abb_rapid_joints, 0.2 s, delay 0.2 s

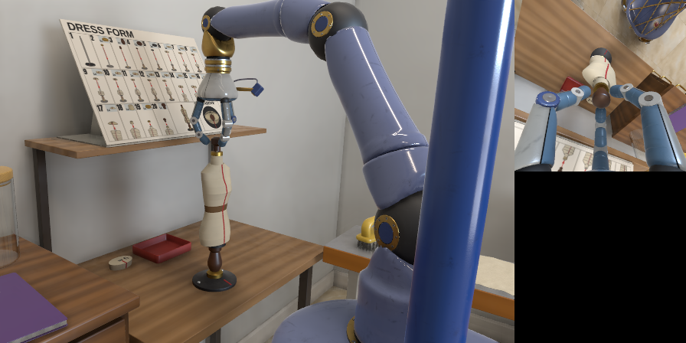R joints 14 32 24 60 -13 90 -105, 587 -8 355, 0 -1 -100, -37 93 -1, 34, tips 0 -25 146, 22 12 146, -21 13 146. Torso joints 464. Base. Camera -236 502 492, 78 -59 -21, -60 -80 4
MoveAbsJ [14.2,32.1,24.3,60.4,-13.1,89.8,-104.8], vmax, fine, tool0;
g_MoveTo 33.8;
Set_thumb [0.0,-24.8,145.8];
Set_index [22.0,12.2,146.0];
Set_middle [-21.0,13.0,146.0];
Set_torso [463.9];
Set_base [0.0,0.0,0.0];

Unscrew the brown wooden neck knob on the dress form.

MoveAbsJ [9.1,30.9,14.7,60.8,-7.7,89.0,-57.6], vmax, fine, tool0;
g_MoveTo 42.4;
Set_thumb [0.0,-28.4,146.5];
Set_index [25.6,14.4,146.5];
Set_middle [-25.6,14.8,146.4];
Set_base [0.0,0.1,0.0];
